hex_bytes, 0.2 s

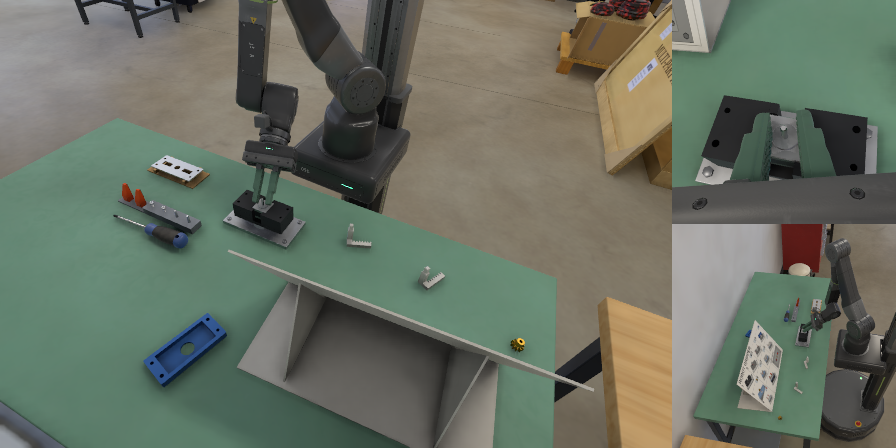R -124 534 588, -13 63 -77, -99 0 17, 18. Base. Camera 612, 5 71 70, 100 -7 0

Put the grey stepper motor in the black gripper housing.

800800800800800800D10800800800
